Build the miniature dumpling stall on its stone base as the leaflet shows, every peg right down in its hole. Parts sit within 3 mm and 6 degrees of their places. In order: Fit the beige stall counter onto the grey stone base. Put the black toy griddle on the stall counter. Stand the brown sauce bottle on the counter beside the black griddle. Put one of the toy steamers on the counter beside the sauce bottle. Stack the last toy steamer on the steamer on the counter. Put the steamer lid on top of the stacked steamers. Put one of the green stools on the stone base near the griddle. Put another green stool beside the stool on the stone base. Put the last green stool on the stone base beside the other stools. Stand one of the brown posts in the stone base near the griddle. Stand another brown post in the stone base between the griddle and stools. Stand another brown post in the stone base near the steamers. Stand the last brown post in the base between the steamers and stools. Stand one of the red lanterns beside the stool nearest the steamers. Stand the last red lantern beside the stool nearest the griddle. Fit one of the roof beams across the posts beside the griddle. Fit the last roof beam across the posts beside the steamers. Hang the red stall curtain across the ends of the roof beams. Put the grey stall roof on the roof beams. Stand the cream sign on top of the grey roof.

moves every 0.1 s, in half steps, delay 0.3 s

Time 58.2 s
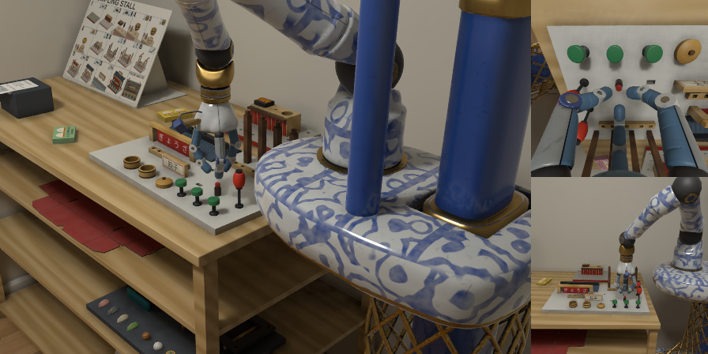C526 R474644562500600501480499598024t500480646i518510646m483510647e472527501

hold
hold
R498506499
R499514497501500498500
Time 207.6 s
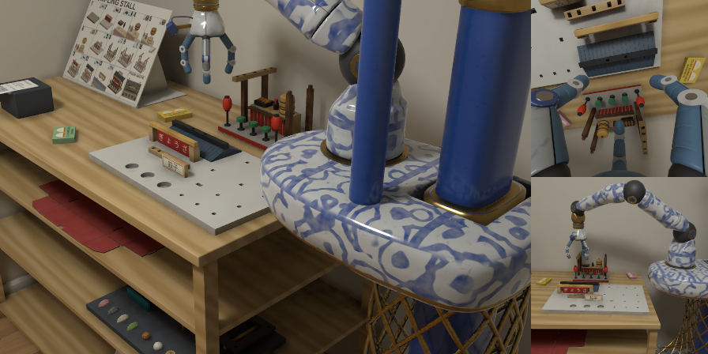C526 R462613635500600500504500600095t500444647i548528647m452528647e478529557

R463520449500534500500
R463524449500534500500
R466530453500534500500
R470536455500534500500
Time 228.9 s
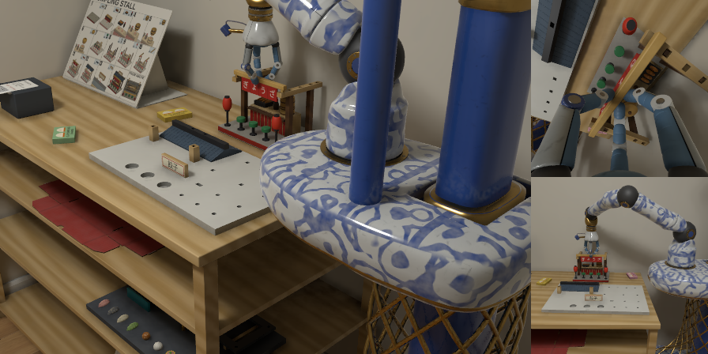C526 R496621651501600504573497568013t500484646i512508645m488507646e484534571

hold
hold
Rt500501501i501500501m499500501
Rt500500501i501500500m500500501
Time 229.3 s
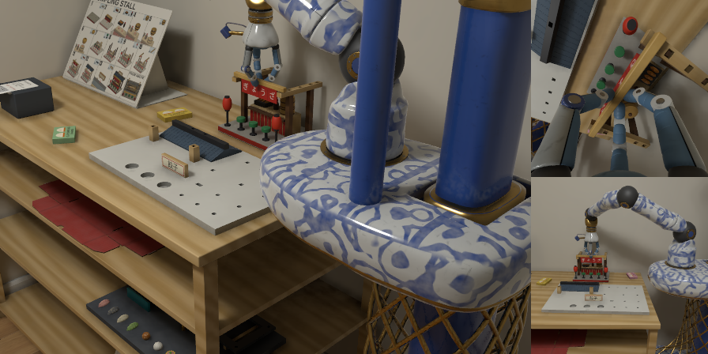C526 R496622651501600504573497568013t500484646i512508645m488507646e483535572

Rt500500499m499500500
Rt500499498i501500499m499500499
Rt500498499i502501500m498501499
Rt500498500i503501500m497501500
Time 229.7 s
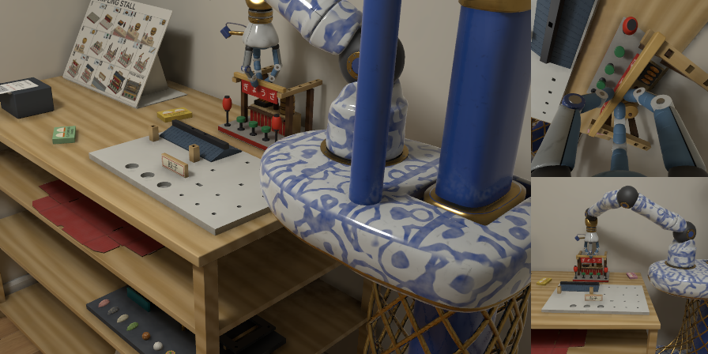C526 R496622651501600504573497568015t500482647i512508646m487508647e483535572

Rt500495501i507503501m493503501
Ri507503501m494503501
hold
Rt500498500m497502500
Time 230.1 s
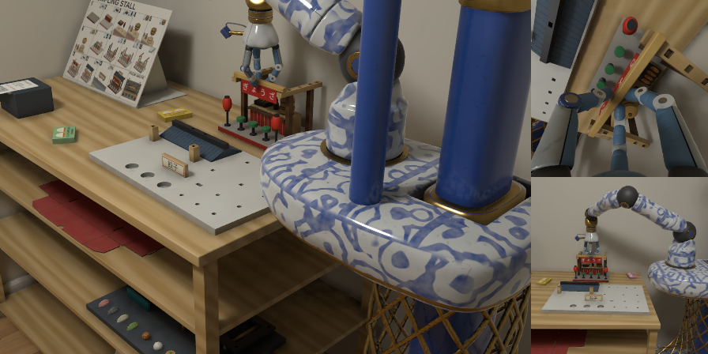C526 R496622651501600504573497568020t500480646i514509645m485509646e483535572

Ri502501500
hold
R500496500
R500492500
R500482500
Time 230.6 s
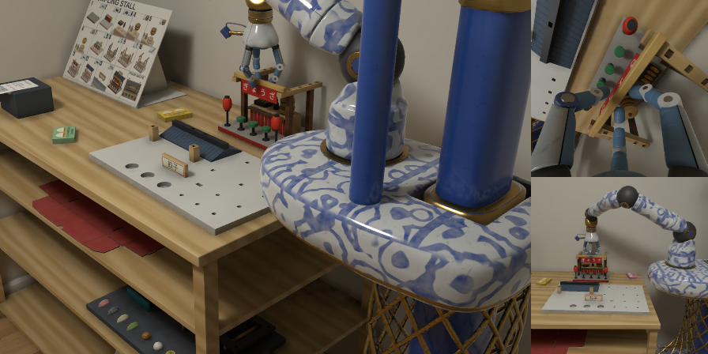C526 R496622651501600504573497568033t500475646i521512646m479512646e483535572

R496468498
R486460493e497488485
R465464481e488492476
R444480473e482496470
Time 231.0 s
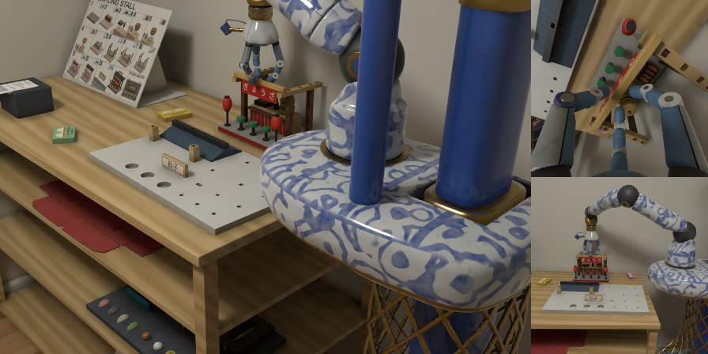C526 R496618651500600504573497568033t500475646i521513646m478512646e484533571

R430512466497500501500e474508468
R423542462497502501500
R423558462497502501500
R426566464497502501500
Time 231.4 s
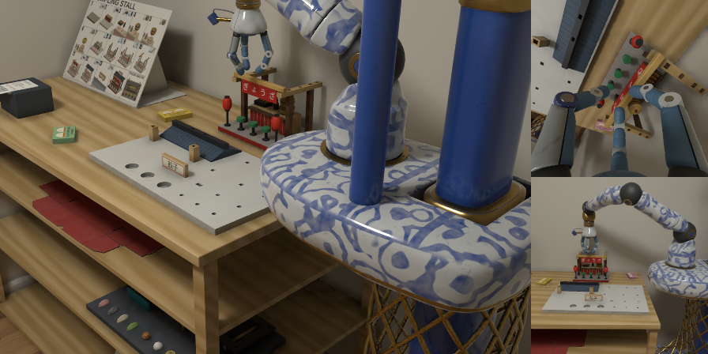C526 R485614645500600503573498568033t500475646i521513646m478512646e480532564

R430570466
R437572469499502502500
R446572474e474546489
R463568481
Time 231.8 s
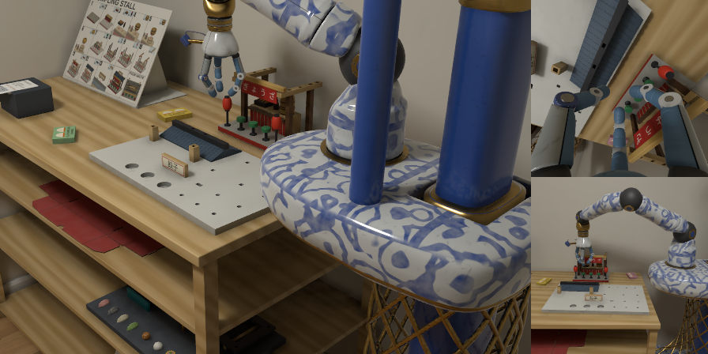C526 R468629637500600502574499567033t500475646i521513646m478512646e473539559

R481554490
R493534496
R498514499
hold
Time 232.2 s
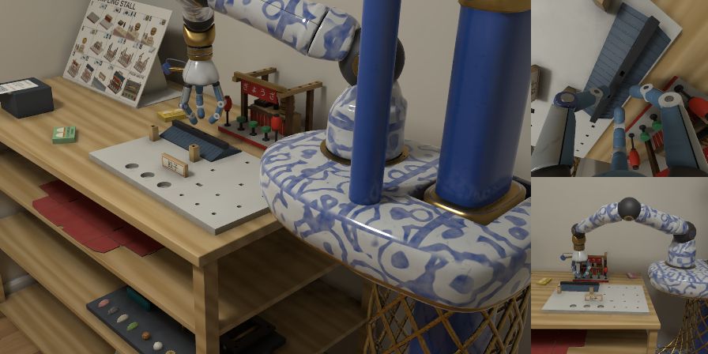C526 R460643633500600501575499566033t500475646i521513646m478512646e469548558

hold
hold
hold
R499508502498500499500
R499516502
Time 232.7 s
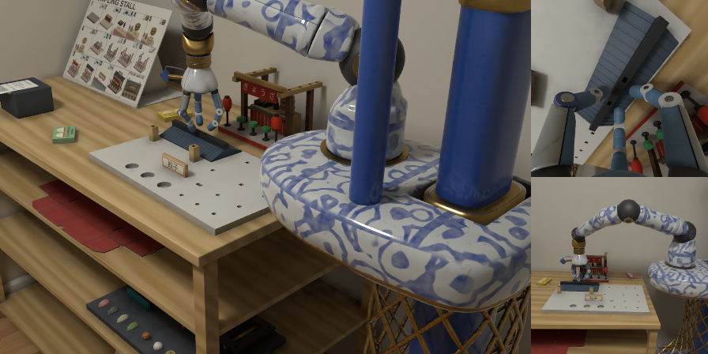C526 R459645633500600501575499566033t500475646i521513646m478512646e469549558

R500518500
R500516500
R500510500
hold
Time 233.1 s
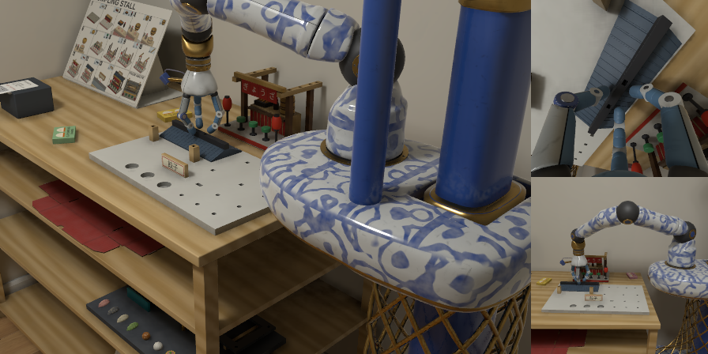C526 R459647633500600500575500566033t500475646i521513646m478512646e469550559

hold
hold
Rt500507500i493496500m507496500
hold
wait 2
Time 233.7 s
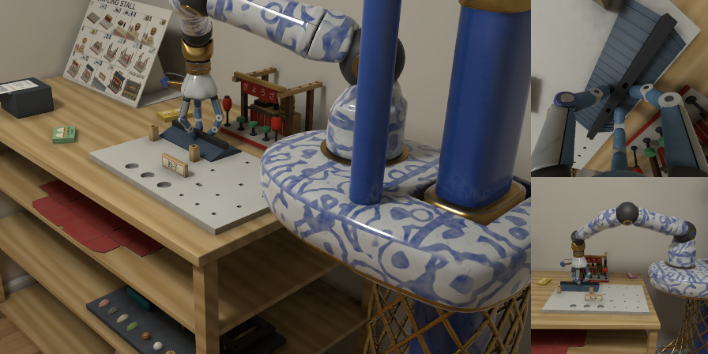C526 R459649633500600501575500566033t500475646i521513646m478512646e469551560

Rt500503500
Rt500505500i499498500m502498500
Rt500506500
Rt500506499i499497500m502497499
Rt500506497
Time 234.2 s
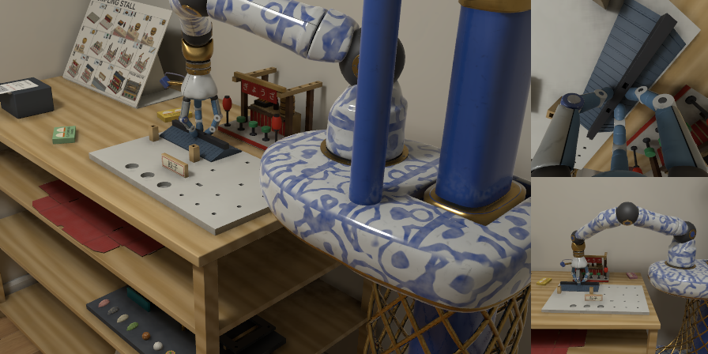C526 R459649633500600501575500566019t500482648i515509647m485509647e469551559

Rt500506496i499496499m502496498
Rt500506494i499496498m501496497
hold
R500498500
R500490500
R500478500
R500462500
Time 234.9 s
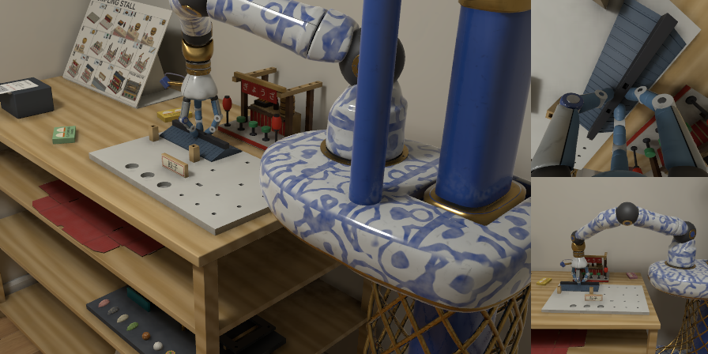C526 R459649633500600501575500566018t500483645i515509646m485509646e469551560

R502444501
R508424502e509464491
R514408507e514458491
R524402515e519456499
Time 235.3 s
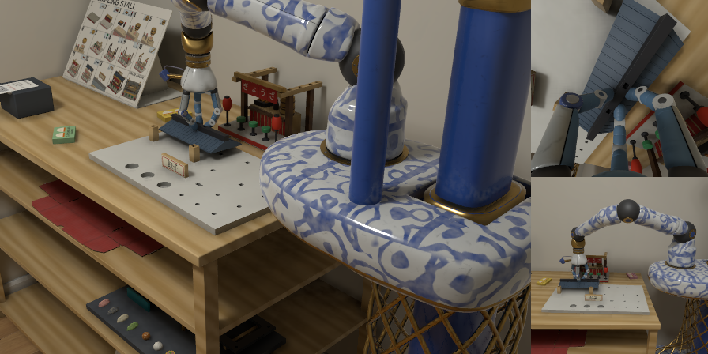C526 R459643633500600501575500566018t500483645i515509646m485509645e469549559

R538404522e525456509
R554416531e528462519
R565430539
R577448547
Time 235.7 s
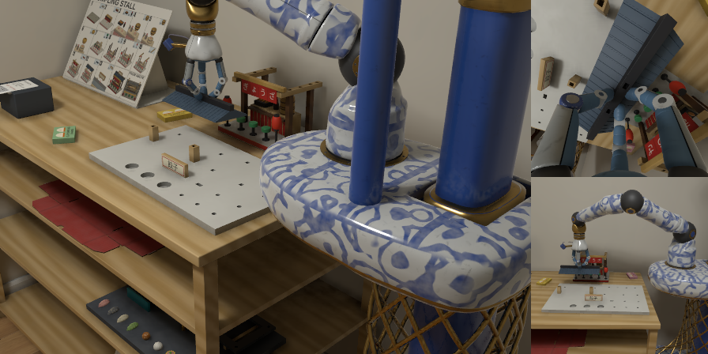C526 R463623635500600501575500566018t500483645i515509646m485509645e472539557

R585462549
R589470551
R590476552e536502553
R590486552500498500500
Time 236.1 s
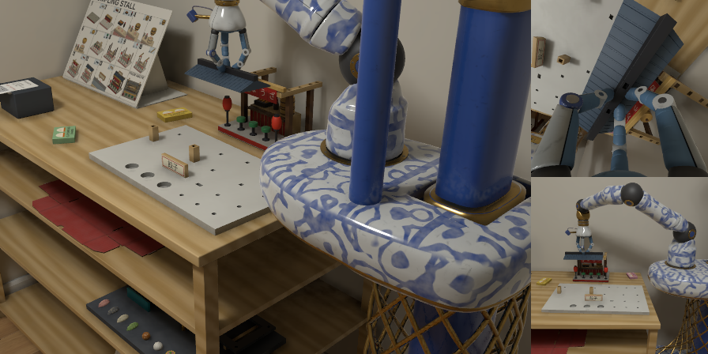C526 R478610644500600501575500566018t500483645i515509646m485509645e479532563

R587496550
R571508542
R552522530
R528526515
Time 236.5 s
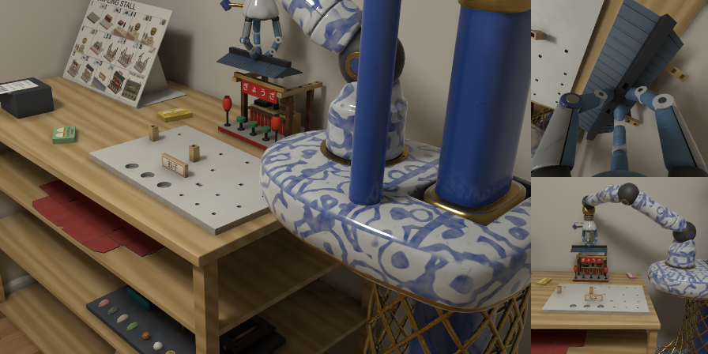C526 R498606656500600500574500567018t500483645i515509646m485509645e488531574

R511524506
R500514500
hold
hold
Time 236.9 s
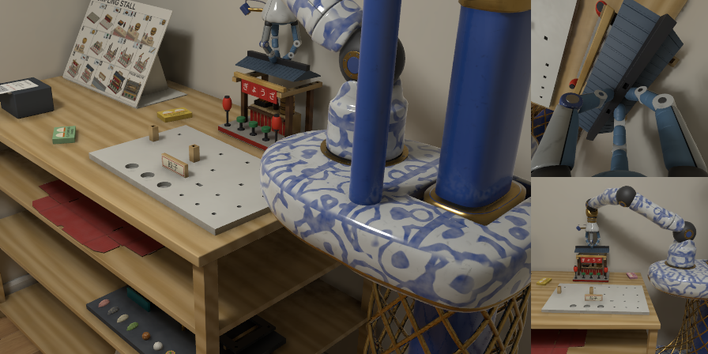C526 R508611661500600500574500567018t500483645i515509646m485509645e494534582

hold
hold
hold
R500498500503500499500
R501500498504500497500
